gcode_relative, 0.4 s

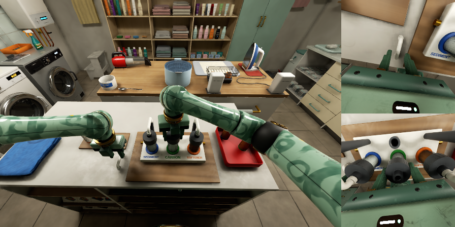R 435 -8 136, 0 0 -100, 14 -99 0, 56. L 381 233 77, 1 0 -100, -1 -100 0, 35. Base. Head 0 45. Camera 124 0 589, 71 1 -71, 1 -100 0

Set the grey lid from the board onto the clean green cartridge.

T1 G91 G1 X-0.1 Y0.2 Z-0.3 A0.5 B-0.5 C-50.9 S46.5
